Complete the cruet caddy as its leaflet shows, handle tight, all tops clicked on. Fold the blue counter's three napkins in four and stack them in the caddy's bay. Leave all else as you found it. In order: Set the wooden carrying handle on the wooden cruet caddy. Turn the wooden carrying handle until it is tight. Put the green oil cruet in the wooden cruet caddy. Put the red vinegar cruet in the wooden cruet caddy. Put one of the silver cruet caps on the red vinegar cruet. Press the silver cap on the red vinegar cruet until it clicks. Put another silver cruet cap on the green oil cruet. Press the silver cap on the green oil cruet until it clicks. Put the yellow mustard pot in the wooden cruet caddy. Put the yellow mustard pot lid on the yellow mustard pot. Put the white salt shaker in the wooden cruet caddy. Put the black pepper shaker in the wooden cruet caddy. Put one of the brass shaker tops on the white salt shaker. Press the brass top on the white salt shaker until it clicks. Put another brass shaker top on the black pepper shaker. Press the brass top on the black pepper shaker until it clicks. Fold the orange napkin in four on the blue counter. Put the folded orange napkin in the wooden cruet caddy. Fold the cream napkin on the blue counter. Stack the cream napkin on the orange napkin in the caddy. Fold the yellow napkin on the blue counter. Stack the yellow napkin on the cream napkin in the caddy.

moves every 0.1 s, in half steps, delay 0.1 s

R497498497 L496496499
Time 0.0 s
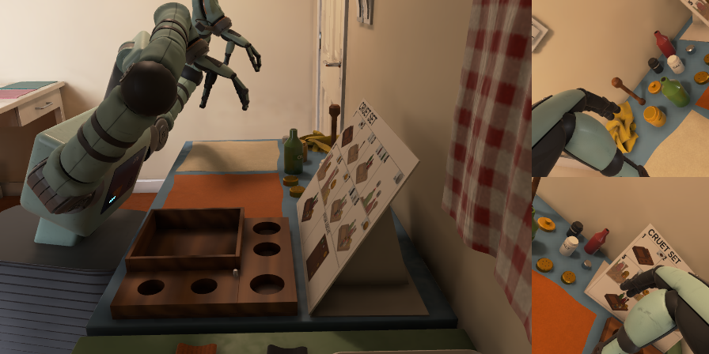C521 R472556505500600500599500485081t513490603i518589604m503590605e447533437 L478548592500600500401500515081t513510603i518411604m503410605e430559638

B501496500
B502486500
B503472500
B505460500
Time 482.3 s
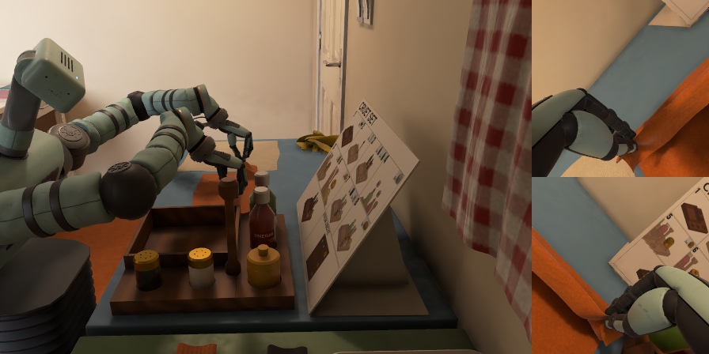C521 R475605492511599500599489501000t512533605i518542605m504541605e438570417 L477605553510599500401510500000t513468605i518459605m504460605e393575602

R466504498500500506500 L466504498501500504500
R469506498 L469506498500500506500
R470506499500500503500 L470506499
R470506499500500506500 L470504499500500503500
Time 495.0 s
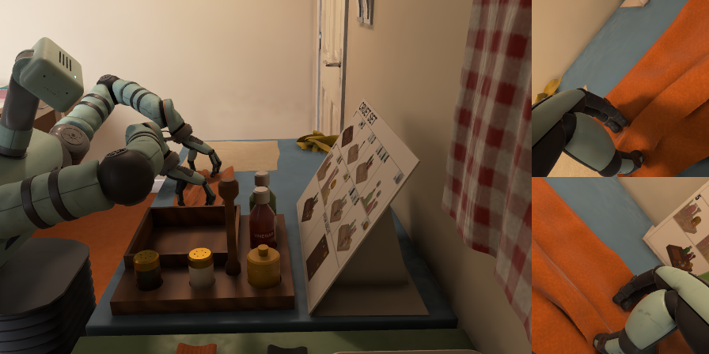C521 R453616496501600500600499501030t513519604i518559605m503564605e438566422 L451616552501600500400501500023t514474602i518441604m504438604e374564604

Rt500507499m500494499 Lt500497500m500505500
Rt500500501i500499500m500496500 Lt499503501
Rt499497502i500500501 Lt499504502m500503501
Rt499496501m500498501 Lt499504502i500500501
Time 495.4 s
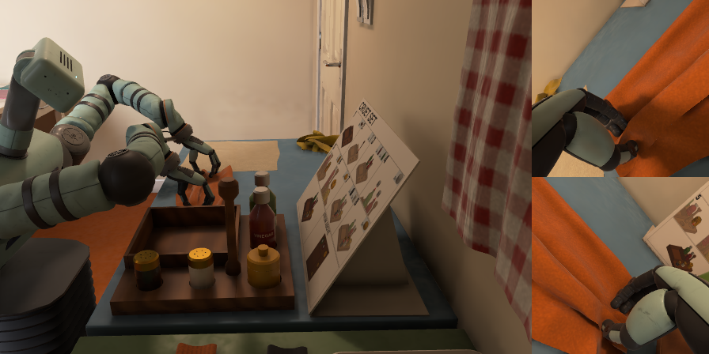C521 R453616496501600500600499501018t514526603i518555604m503558604e438566422 L451616552502600500400502500017t514472603i518443604m504442604e374563604

Rt499496501 Lt499504501i500499501
Rm500498501 Li500500501
Lm499502500
hold
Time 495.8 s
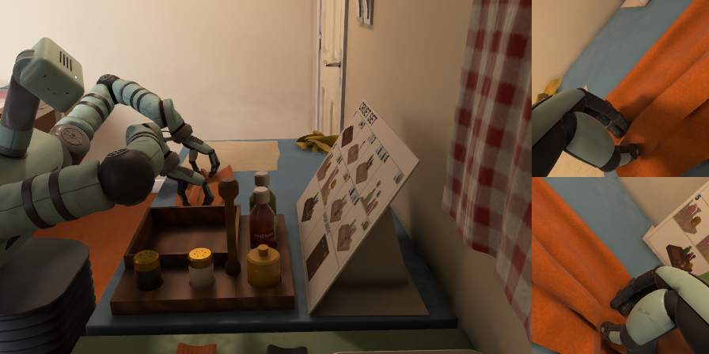C521 R453616496502600500600498501019t513524603i518555605m503556605e438566422 L451616552502600500400502500019t513475603i518443605m504444605e374563604

Lt500501501i500499500m500501500
Rt500497501 Lt500501501
L499498499
R499494499i500500501 L499494499
R499488499 L499488499
R499484499m500499500 L499482499
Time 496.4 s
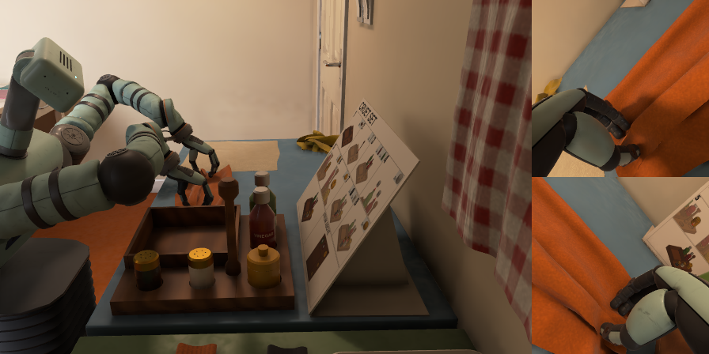C521 R453616496501600500600499501021t513522604i518555605m503556605e437566422 L451616552501600500400501500019t513475604i518443605m504445605e374563604

R497484497i500499500 L497482497t500504500i500499500m500497500
R497488497t500499500i500504500m500503500 L496488499t500510500i500493500m500491500
Rt500493500i500509500m500509500 Lt500513500i500490500m500488500
Rt500489500i500514500m500511500 Lt500510500
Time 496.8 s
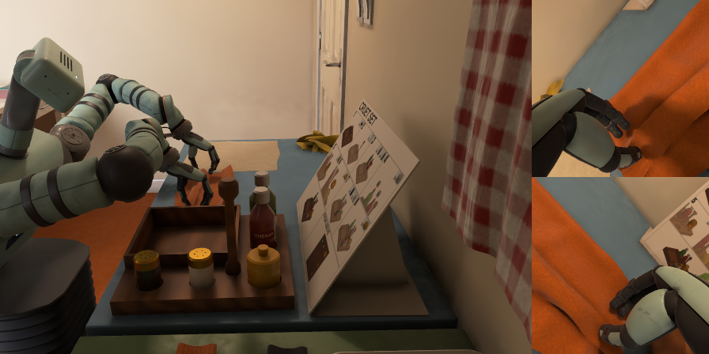C521 R453613496501600500600499501023t513521604i518556605m503557605e437564422 L451613552501600500400501499029t513481604i518439605m504440605e373563604

Rm500510500
Ri500506500
hold
hold
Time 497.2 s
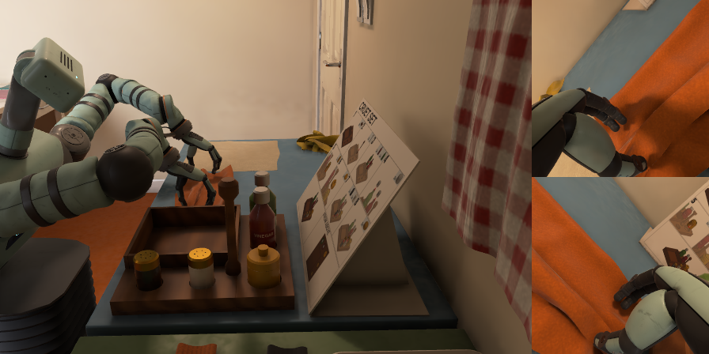C521 R453613496501600500600499501045t513511604i518568606m503568605e437564422 L451613552501600500400501499044t513489604i518433605m504432605e373563604

Re496486504
R497498500e485452507
Re476430513
Re468426513
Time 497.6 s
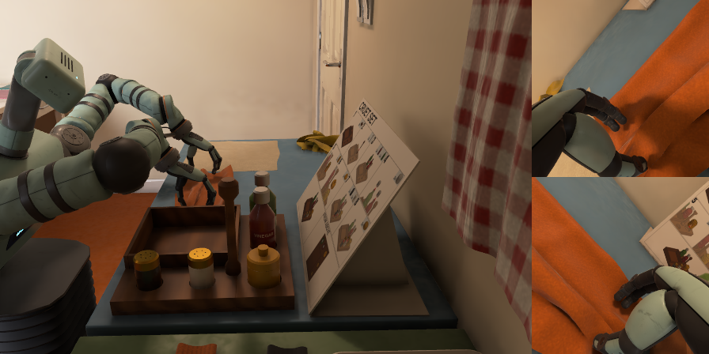C521 R453614497502600500600498501045t513510604i518568606m503568605e434554423 L451613552501600500400501499044t513489604i518433605m504432605e373563604

Re463430520
Re459434525
Re472458517
hold
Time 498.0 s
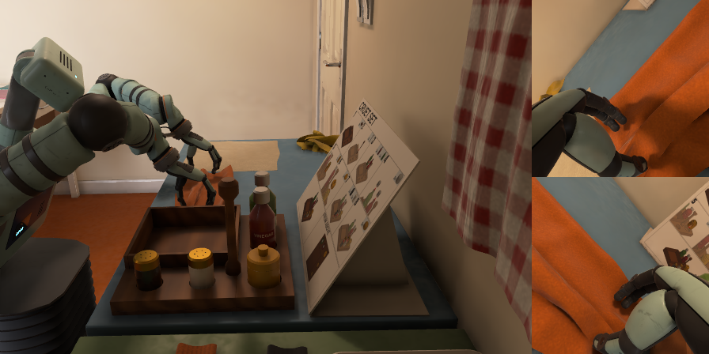C521 R453614497502600500600498501046t513510604i518568606m503568605e425540427 L451613552501600500400501499044t513489604i518433605m504432605e373563604

hold
hold
hold
R496490499500496500500t500503500i500497500m500497500 L500490497500504500500t500498500i500502500m500502500
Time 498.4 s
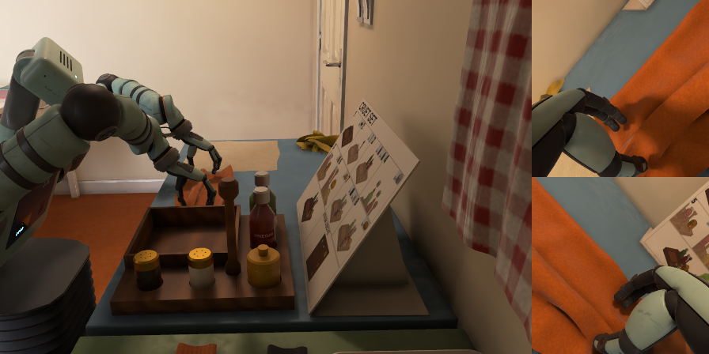C521 R453614496501600500600499501046t513510604i518568606m503568605e425540427 L451613552501600500400501499044t513489604i518433605m504432605e373563604

R494482500500492500500t500506500m500498500 L504484496500510500500t500494500i500503500m500501500
R493476501500486500500t500502500i500498500m500498500 L506476494500514500500t500498500i500502500m500501500
R492472503499482501500t500506500i500496500m500498500 L507470493500518500500t500494500i500503500m500502500
R492468503500482503500t500499500i500499500m500499500 L507468493500520500500t500501500i500499500m500501500
